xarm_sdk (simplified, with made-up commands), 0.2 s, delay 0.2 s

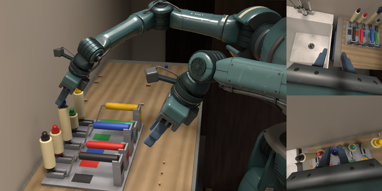R 652 -366 211, 48 -27 -84, -50 -87 0, 24. L 506 84 323, 44 -31 -84, -58 -82 0, 44. Base. Camera 758 752 807, -29 -83 -48, -94 34 -2
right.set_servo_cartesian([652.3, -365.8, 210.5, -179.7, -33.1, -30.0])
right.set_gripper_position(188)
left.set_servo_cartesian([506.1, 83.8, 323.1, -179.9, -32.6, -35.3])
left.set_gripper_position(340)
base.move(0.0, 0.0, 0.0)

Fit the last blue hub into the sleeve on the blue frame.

right.set_servo_cartesian([652.4, -365.8, 200.4, -179.7, -33.1, -30.0])
right.set_gripper_position(0)
base.move(-0.1, -0.1, 0.0)
